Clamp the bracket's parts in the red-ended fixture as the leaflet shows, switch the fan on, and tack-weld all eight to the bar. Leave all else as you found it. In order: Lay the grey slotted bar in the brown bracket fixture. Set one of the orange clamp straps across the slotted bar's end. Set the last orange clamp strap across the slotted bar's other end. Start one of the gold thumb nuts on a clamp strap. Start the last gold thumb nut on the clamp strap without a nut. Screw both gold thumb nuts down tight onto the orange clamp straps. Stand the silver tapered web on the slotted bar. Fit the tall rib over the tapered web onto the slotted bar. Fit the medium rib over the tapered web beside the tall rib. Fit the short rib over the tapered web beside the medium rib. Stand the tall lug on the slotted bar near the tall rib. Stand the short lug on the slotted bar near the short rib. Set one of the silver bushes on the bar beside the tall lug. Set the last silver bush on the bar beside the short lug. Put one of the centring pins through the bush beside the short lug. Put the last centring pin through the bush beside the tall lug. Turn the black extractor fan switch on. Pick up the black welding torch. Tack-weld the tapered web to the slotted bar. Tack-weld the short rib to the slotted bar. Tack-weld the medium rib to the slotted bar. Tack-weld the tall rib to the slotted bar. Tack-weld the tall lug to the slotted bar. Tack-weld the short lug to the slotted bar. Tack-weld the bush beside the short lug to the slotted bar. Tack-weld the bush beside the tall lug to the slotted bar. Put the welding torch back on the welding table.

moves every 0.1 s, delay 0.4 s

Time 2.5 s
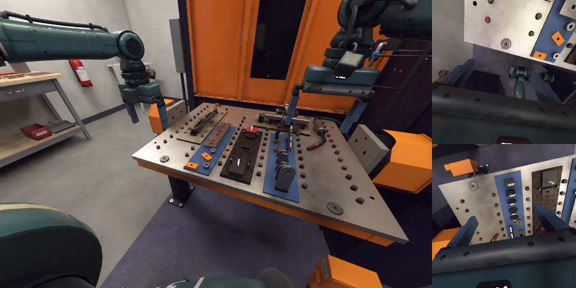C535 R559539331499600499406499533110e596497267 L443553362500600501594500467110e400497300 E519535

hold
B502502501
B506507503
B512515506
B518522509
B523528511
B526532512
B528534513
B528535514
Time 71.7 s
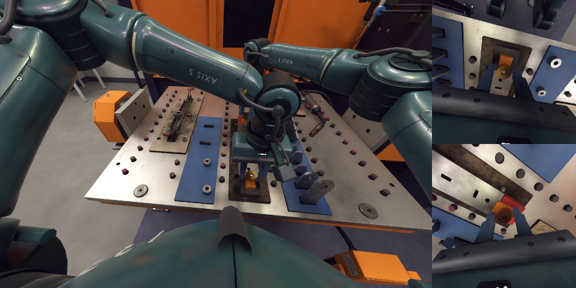C544 R527579371499600499422500563036e568522308 L521578305500600501401500489036e450501312 E505545

R500500500500473500500 L500500500500473500500
R500500500500491500500
hold
R500500500500500500464 L500499500500501500464
hold
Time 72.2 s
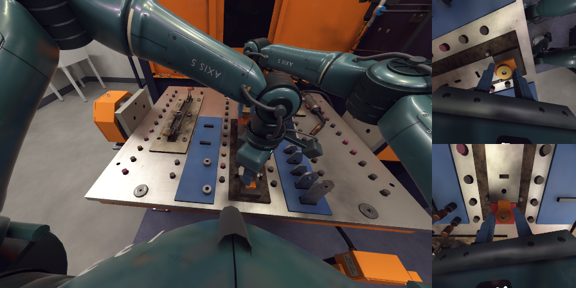C544 R527578371499600499404499473036e569524309 L521578305500600501449501414036e452494308 E505545

L500500500
hold
hold
hold
R500500500500509500500 L500500500500508500500
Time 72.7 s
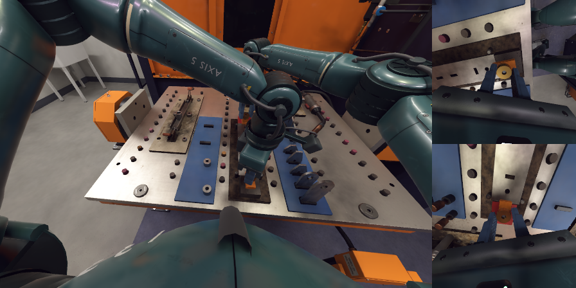C544 R527578371499600499404499471027e569524309 L522578305500600501450501414027e452494307 E505545

R500500500500530500500e499494499 L500500500500530500500
R500500500500548500500 L500500500500548500500
R500500500500556500500 L500500500500556500500
R500500500500557500500 L500500500500557500500
R500500500500557500500 L500500500500557500500
R500500500500558500500 L500500500500557500500
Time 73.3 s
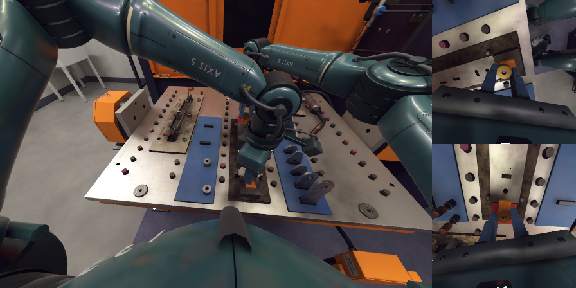C544 R527578371499600499400499509027e568522308 L522578305500600501421501438026e451497310 E505545

R500500500500558500500 L499500500500558500500e497512506
R500500500500557500500 L499500500500558499500
R500500500500557500500 L499500500500557500500
R500500500500558500500 L499500500500557500500
R500500500500558500500 L499500500500557500500
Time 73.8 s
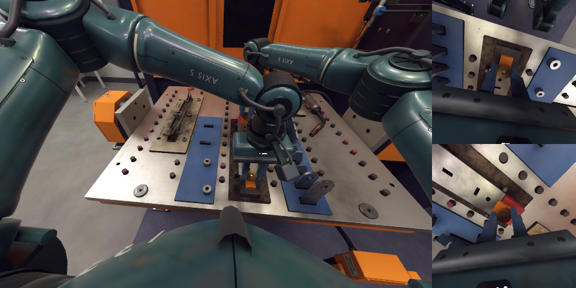C544 R527578371499600499457500590027e568521308 L522578305500600501407500536026e449506314 E505545

R500500500500557500500 L499500500500557500500
R500500500500557500500e498493499 L499500500500557500500e498508502
R500500499500557500500 L499500500500558500500
R500500499500558500500 L499500500501558500500
R500500499499558500500 L499500500501557500500
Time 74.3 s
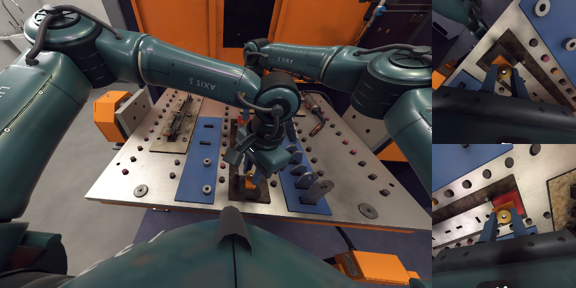C544 R527579371499600499555501583027e568520308 L522578305500600501483499598026e448513317 E505545

R500500499499557500500 L499500501500557500500
R500500499499557500500 L499500501500557500500
R500500499500557500500 L499500501500557500500
R500500499500557500500 L499500501500557500500
R500500499500557500500e496493499 L499500501501558499500e499505501
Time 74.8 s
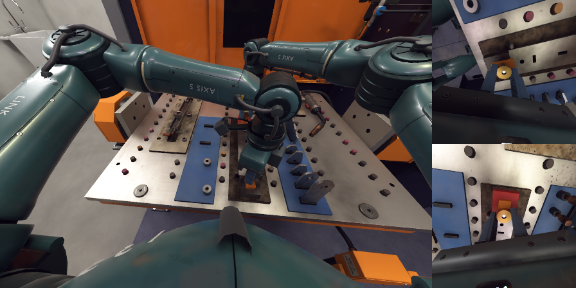C544 R527579371499600499600501495027e566517308 L522578305500600501576500565026e448518318 E505545

R500500500499557500500 L499500501501557499500
R500500500499558500500 L499500501500557500500
R500500500500558500500 L500500501500557500500
R500500500500557500500 L500500501500558500500
R500500500500557500500 L500500501500558500500
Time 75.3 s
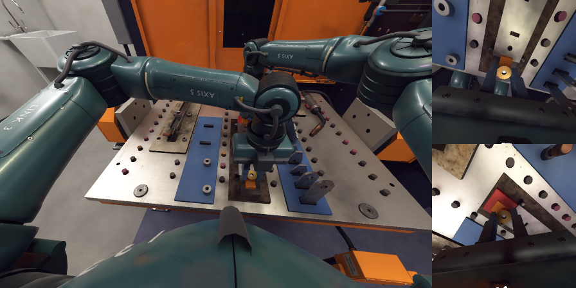C544 R527578371499600500556500417027e565514307 L522578305500600501597500478026e448522319 E505545

R500500500500557500500 L500500501500557500500
R500500500500549500500 L500500501500549500500
R500500500500528500500 L500500501500528500500e499499500
hold
hold
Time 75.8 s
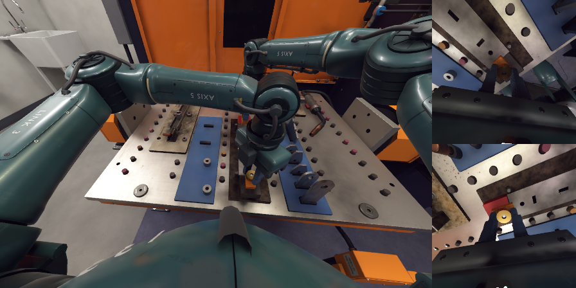C544 R527579371499600499448499415027e563512307 L521578305500600501521501402026e448526320 E505545

R500500500500500500510 L500500500500500500510
R500500500500500500509
hold
L500500500
R500500500500498500500 L500500500500498500500
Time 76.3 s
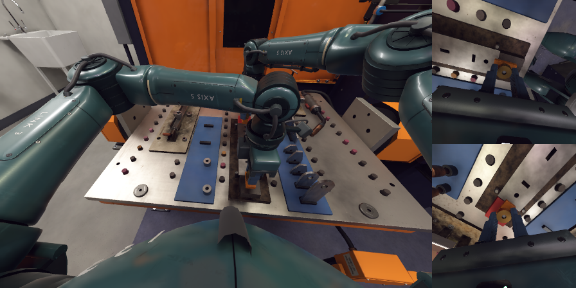C544 R527578371499600499429499430027e563511306 L521578305500600501496501400026e448526320 E505545

R500500500500481500500e499499500 L500500500500481500500
R500500500500460500500 L500500500500459500500
R500500500500447500500 L500500500500446500500
R501500500500443500500 L500500500500443500500
R500500500500442500500 L500500500500443500500
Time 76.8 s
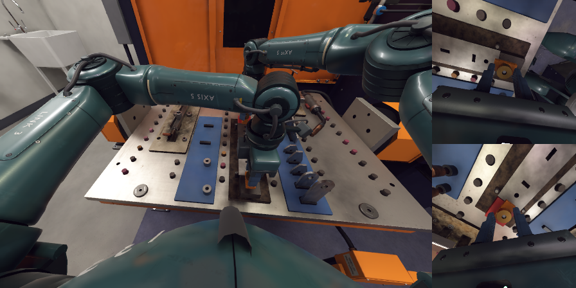C544 R527579371499600499436499423036e563511306 L521578305500600501506501400036e448526320 E505545

R500500500500443500500 L500500500500443500500
R500500500500443500500 L500500500500442500500
R500501500500443500500 L500500500500442500500
R500501500501443500500 L500500500500443500500
R500500500501443500500 L500500500500443500500e499489498
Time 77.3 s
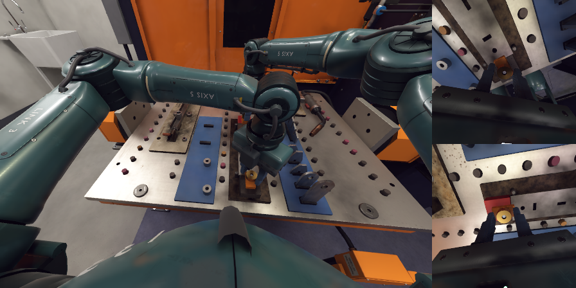C544 R527578371499600499530499405036e565514307 L521578305500600501587501451036e448523319 E505545

R500500500500443500500 L500500499500443499500
R500500500500443500500 L500500500500443500500
R500500500500443500500 L500500500499443500500
R500500500500442500500 L500500500499442500500
R500500500500443500500e500501500 L500500500500442500500
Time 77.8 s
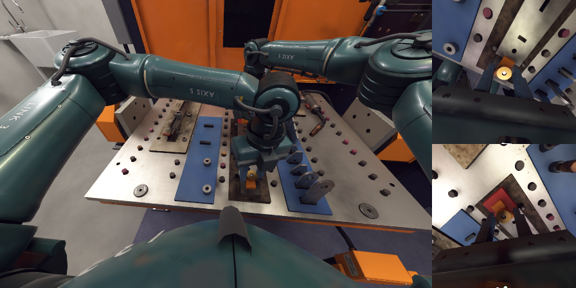C544 R527579371499600499594501467036e567517308 L521578305500600501591500541036e448518318 E505545

R500500500500443500500 L500500500500443500500
R499499500501443500500 L500500500500443500500
R499501500500442500500 L500500500500443500500e501487496
R500500500500443500500 L500500500500443500500
R500500500500443500500 L500500500500443500500
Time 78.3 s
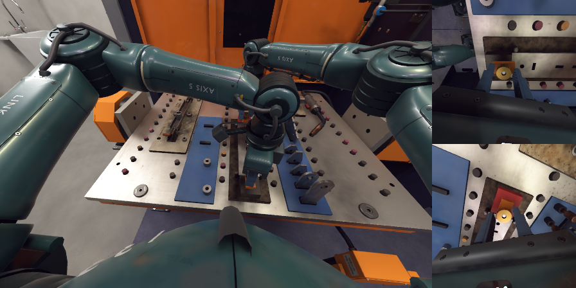C544 R527578371499600499570501572036e567519308 L522578305500600501501499600036e448514317 E505545

R501500500500443500500 L500500500500443500500
R500501500500442500500 L500500500500442500500
R500500500500443500500 L500500499500442500500e503484493
R499500500500443500500 L500500499499443500500
R500500500500443500500 L500500500499443500500
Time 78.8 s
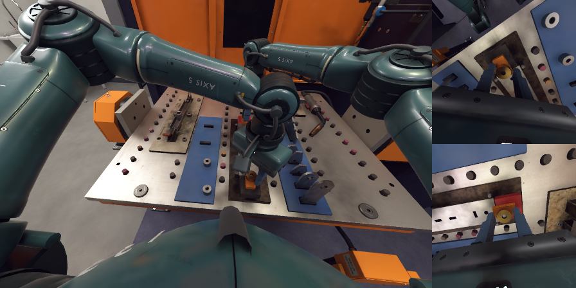C544 R527579371499600499484501599036e568521308 L521579305500600501420500560036e449508315 E505545

R500500500500443500500 L500500501500443500500
R500500500500442500500 L500500500500442501500
R500500500500444500500 L500500500500444500500
R500500500500461500500 L500500500500462500500
R500500500 L500500500500484500500
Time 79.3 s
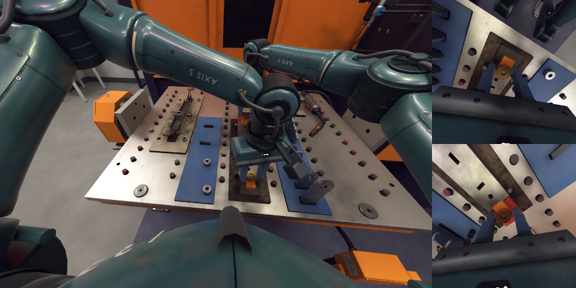C544 R527579371499600499404499527036e569523309 L521579305500600501412501453036e450500311 E505545

R500500500500497500500
R500500500500500500464 L500500500500500500464
R500500500
hold
hold
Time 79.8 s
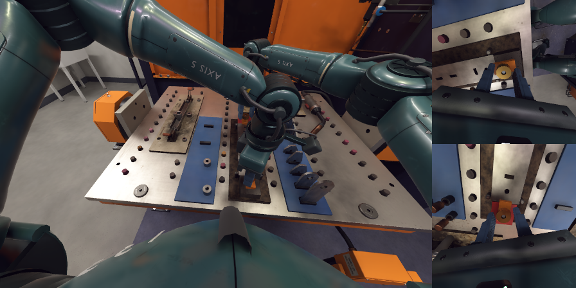C544 R527579371499600499404498472036e569524309 L522579305500600501450501413036e452495308 E505545

R500500500500502500500 L500500500500502500500
R500500500500519500500 L500500500500519500500
R500500500500540500500e499495499 L500500500500540500500
R500500500500553500500 L500500500500553500500e495513508
R500500500500557500500 L500500500500557500500
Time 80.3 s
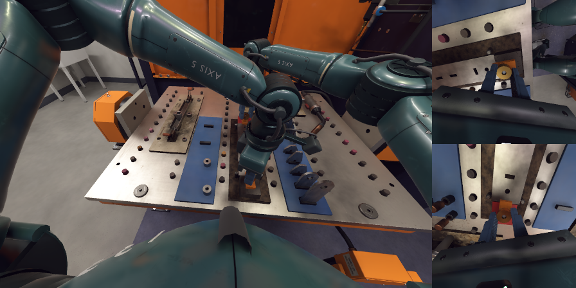C544 R527579371499600499404499473027e569524309 L522579305500600501449501414027e452496308 E505545

R500500500500558500500 L500500500500558500500
R500500500500557500500 L500500499500557500500
R500500500500557500500 L499500499500557500500
R500500500500557500500 L499500499500557500500
R500500500500557500500 L499500500500557500500
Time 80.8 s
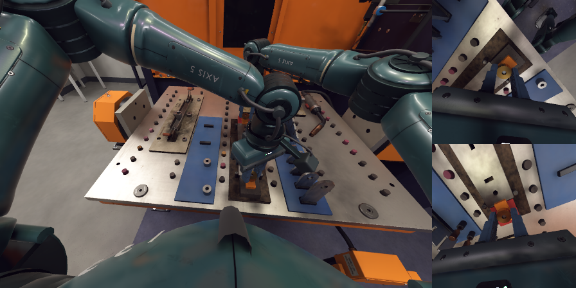C544 R527579371499600499418499558027e568522308 L522579305500600501401500485026e450503313 E505545

R500500500500558500500 L499500500500558500500
R500500500500558500500 L499500500500558500500
R500500500500557500500e498494499 L499500500500557500500e498509503
R500500500500557501500 L499500500500557500500
R500500500500558501500 L499500500500557500500
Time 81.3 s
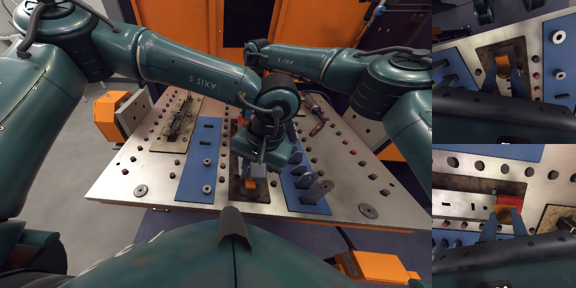C544 R527579371499600499508501600027e568521308 L522579305500600501436499577026e449510316 E505545

R500500500499558500500 L499500500500557500500
R500500499499557500500 L499499500500557500500
R500500499500557500500 L499499501500558500500
R500500500500557500500e497494499 L499499501500557500500
R500500500499557500500 L499499501500557500500e499505501
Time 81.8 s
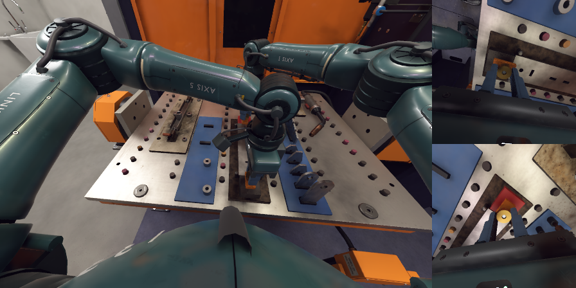C544 R527579371499600500585501553027e567519308 L522579305500600501524499597026e448516318 E505545

R500500500499558500500 L499499501500557500500
R500500500500557500500 L499499501500557500500
R500500500500557500500 L499499501500557499500
R500500500500557500500 L499499501500557499500
R500500500500558500500 L500499501501558499500
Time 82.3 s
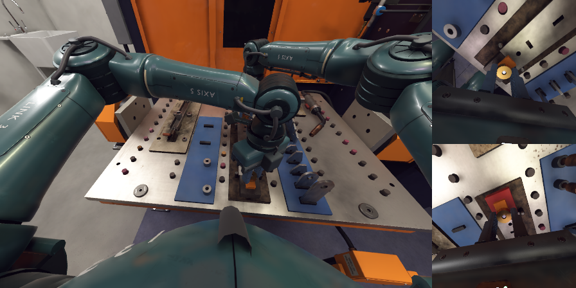C544 R527579371499600499584501446027e566516307 L522579305500600501598500519026e448520319 E505545

R500500500500558500500e495492499 L500499501501558499500
R500500500500557500500 L500499501501557499500
R500500500500557500500 L500499501501557500500
R500500500499556500500 L500499501500556500500e501501500
R500500500499539500500 L500499501500539500500
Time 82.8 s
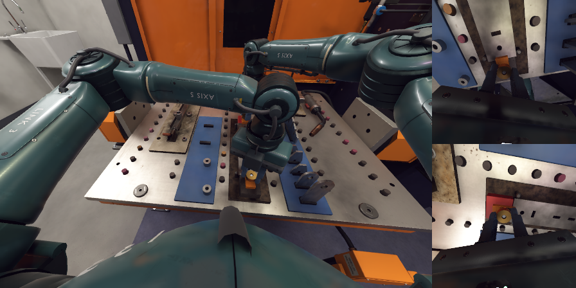C544 R527579371499600499496499400027e565513307 L521579305500600501566500425026e448525320 E505545

hold
R500500500500503500500 L500499500500503500500
hold
hold
hold
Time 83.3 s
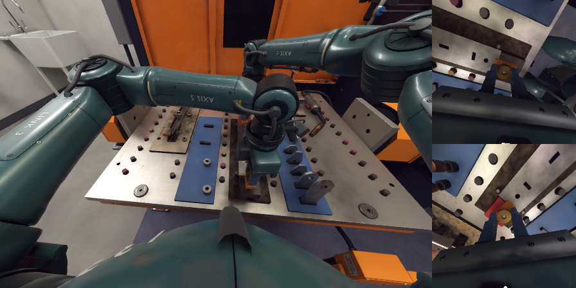C544 R527579371499600499429499430027e563511306 L521579305500600501497501400026e448527320 E505545

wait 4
R500500500500500500510 L500498500500500500510
R500500500500500500509
hold
L500501500
R500500500500492500500 L500501500500491500500
R500500500500471500500 L500501500500470500500
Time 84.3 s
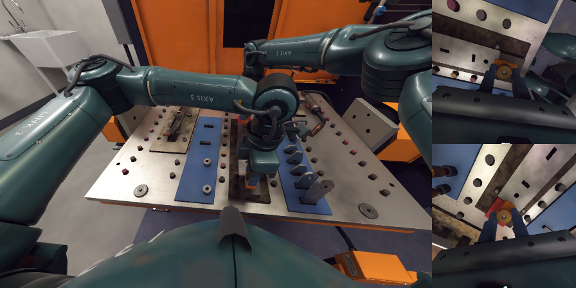C544 R527579371499600499428499430037e563511306 L521579305500600501497501400036e448526320 E505545

R500500500500453500500 L500500500500452500500
R500500500500445500500 L500500500500444500500
R500500500500444500500 L500500500500443500500
R500500500500444500500 L500500500500443500500
R500500500500444500500 L500500499500443500500
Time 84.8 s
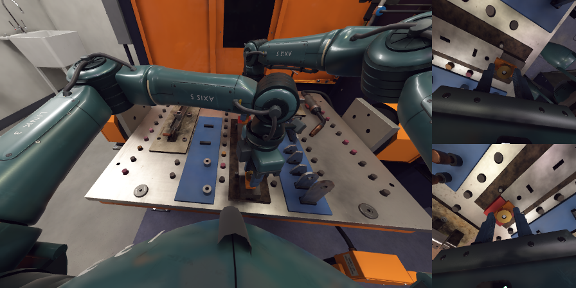C544 R527579371499600499458499409036e564513307 L522579305500600501534501406036e448525320 E505545

R500501500500444500500 L500500499499443500500
R500500500500444500500 L500500500499443500500
R500500500500444500500 L500500501500443500500e499490498
R500500500500444500500 L500500500500443500500
R500500500501444500500e502500500 L500500499500443500500
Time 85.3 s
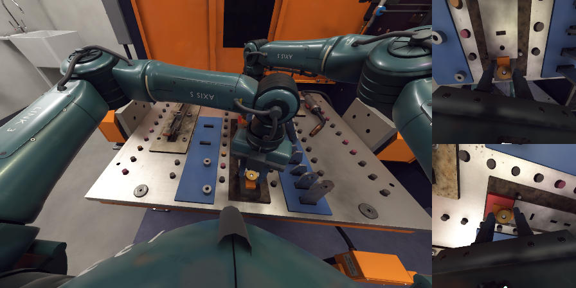C544 R527579371499600499555500417036e566516307 L522579305500600501598500481036e448523319 E505545

R500500500501444500500 L500500500500443500500
R500500500500444500500 L500500500500443500500
R500500500499444500500 L500500500500443500500
R500500500500444500500 L500500500500442500500
R500500500500444500500 L500500499500443500500e501487496
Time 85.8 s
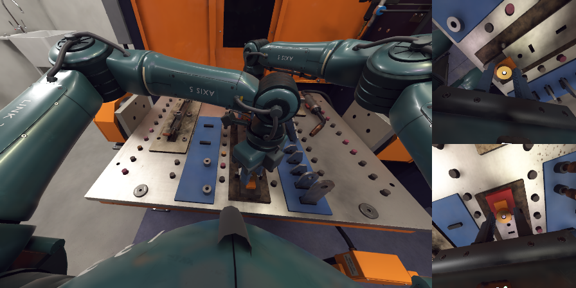C544 R527579371499600499599501513036e567517308 L522579305500600501559499581036e448518318 E505545

R500500500500444501500 L500500499500443500500
R499500500500444500500 L500500500500443500500
R500500500500444500500 L500500500500443500500
R500501500500444500500 L500499500500443500500
R500500500500444500500 L501500500500443500500
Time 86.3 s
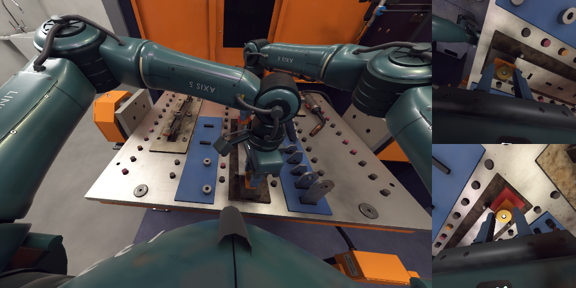C544 R527579371499600499551502586036e567520308 L522579305500600501470499596036e449512316 E505545

R500500500500444500500 L500500500500443500500
R499500500500444500500 L500500500500442500500
R500500500500444500500 L500500500500443500500e503483492
R500500499500444500500 L500500500500443500500
R500500500500444500500e501500499 L500500500500443500500
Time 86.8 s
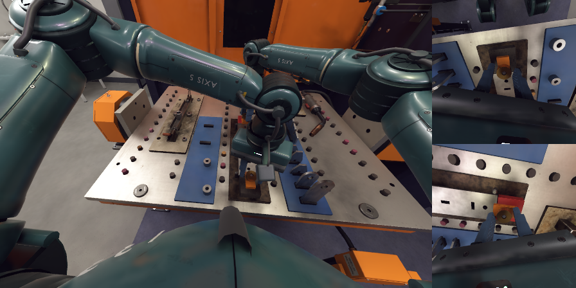C544 R527579371499600499454500589036e568522309 L522579305500600501403500523036e450506314 E505545

R500500500500444500500 L500500500500443500500
R500500500500452500500 L500500500500451500500
R500500500500473500500 L500500500500472500500
hold
L500500500
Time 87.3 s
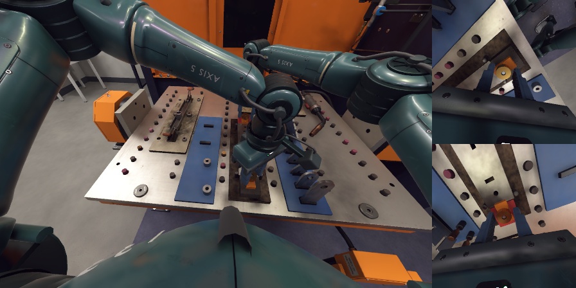C544 R527579371499600499400499508036e569523309 L522579305500600501430501428036e452497310 E505545

R500500500500500500464 L500500500500501500464
hold
hold
L500500499499500500500
hold
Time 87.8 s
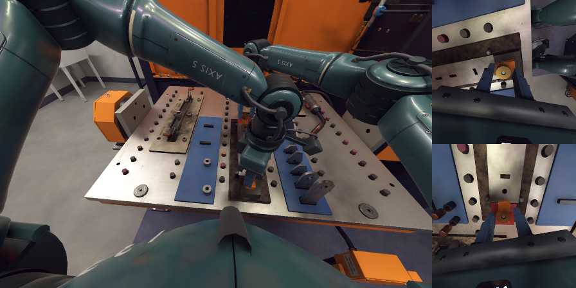C544 R527579371499600499401499484033e569524309 L522579305500600501450501414036e452495308 E505545

hold
R500500500500509500500 L500500499500508500500
R500500500500529500500 L500500499500530500500
R500500500500547500500 L500500499500549500500
R500500500500555500500 L500500499500556500500
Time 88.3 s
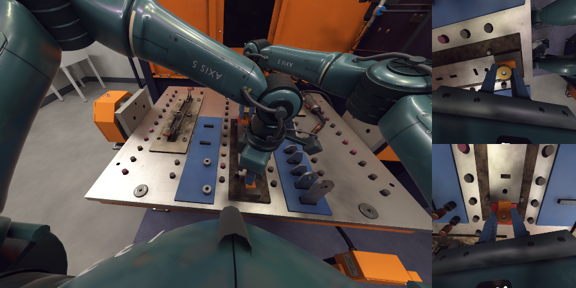C544 R527579371499600499401499484027e569524309 L522579305500600501450501414027e452496308 E505545

R500500500500556500500 L500500499500557500500
R500500500500556500500 L500500499500558500500
R500500500500556500500e499495499 L500500499499558500500
R500500500500556500500 L500500499499558500500
R500500500500557500500 L500500499500558500500
